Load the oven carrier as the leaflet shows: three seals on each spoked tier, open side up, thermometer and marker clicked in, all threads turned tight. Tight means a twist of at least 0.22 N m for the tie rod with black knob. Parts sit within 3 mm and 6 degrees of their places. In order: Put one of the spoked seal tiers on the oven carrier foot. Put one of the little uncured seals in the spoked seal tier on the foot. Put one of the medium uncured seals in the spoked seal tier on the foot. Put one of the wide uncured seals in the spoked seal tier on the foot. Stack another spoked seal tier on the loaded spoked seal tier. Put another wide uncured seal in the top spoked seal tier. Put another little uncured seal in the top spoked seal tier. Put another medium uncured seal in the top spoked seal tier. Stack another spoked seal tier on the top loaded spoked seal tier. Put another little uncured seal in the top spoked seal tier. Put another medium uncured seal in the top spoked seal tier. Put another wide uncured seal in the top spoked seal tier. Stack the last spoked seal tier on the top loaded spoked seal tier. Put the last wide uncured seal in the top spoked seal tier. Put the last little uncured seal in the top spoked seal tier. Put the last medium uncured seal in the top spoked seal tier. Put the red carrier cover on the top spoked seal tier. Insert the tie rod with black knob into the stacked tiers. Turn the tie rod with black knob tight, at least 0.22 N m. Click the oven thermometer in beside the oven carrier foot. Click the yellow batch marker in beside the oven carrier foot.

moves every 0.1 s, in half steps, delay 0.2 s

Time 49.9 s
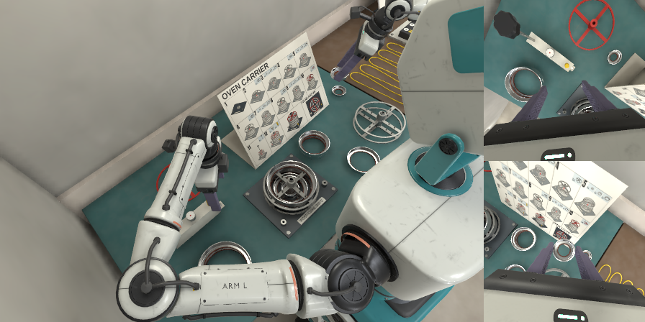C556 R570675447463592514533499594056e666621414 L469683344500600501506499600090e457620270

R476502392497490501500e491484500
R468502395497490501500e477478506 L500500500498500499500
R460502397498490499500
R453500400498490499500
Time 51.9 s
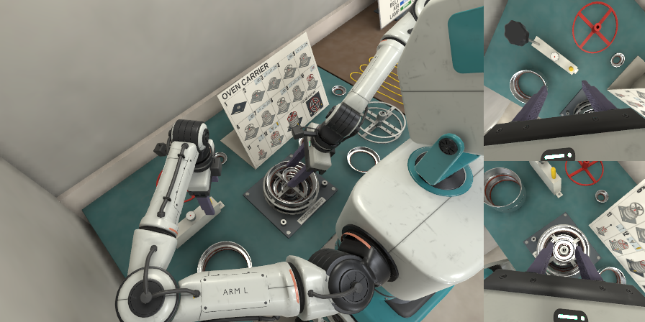C556 R523697364461592502505500600056e599605411 L467683342500600500506500600090e457619268

hold
hold
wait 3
R502504501
R501508503
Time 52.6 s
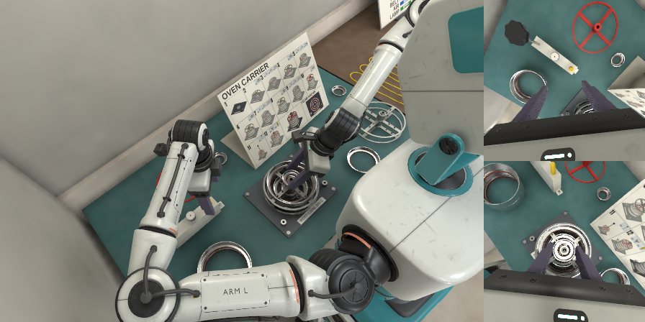C556 R523700364461592502505500600056e598607411 L467683342500600500506500600090e457619268

R502518501
R502524501
R500528500
R500528500
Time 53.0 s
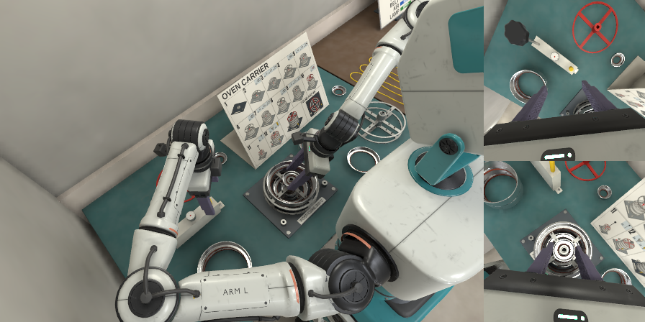C556 R523703364461592502506500600056e597608411 L467683342500600500506500600090e457619268

R500522500
R500514500
R500508500
hold
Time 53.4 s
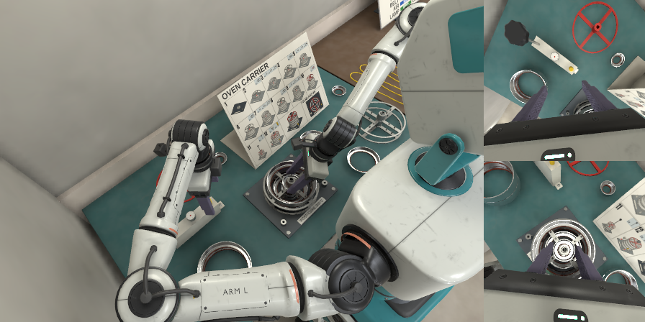C556 R523708364461592502505500600056e595612412 L466683342500600500506500600090e457619268

hold
R500500500500500500513 L500500500500500500538
hold
hold
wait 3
